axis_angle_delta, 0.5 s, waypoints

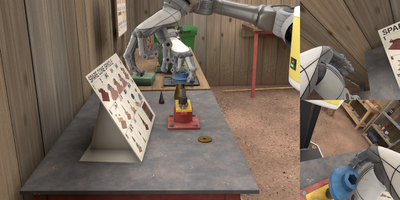R 521 -85 185, 0 0 -100, -57 82 0, 75, tips 11 5 134, 26 97 135, 7 96 135, -12 47 60. L 625 332 306, 0 0 -100, -94 -34 0, 54, tips 13 -16 134, 25 -86 136, 7 -86 135, -11 -44 72. Base. Camera 593 1168 474, 4 -96 -29, -100 -3 -3

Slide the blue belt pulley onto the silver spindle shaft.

right position: 0.1 0.0 -2.9; rotation: -0.04 0.06 1.00 1.0; gripper: 6.0; thumb: 0.0 3.6 -0.5; index: -0.2 -1.9 -0.1; middle: 0.0 -1.9 -0.3; ring: 0.0 -0.1 0.0
left position: 0.0 0.0 0.0; gripper: 5.4; thumb: 0.0 0.0 0.0; middle: 0.0 0.0 0.0; ring: 0.0 0.0 -0.1
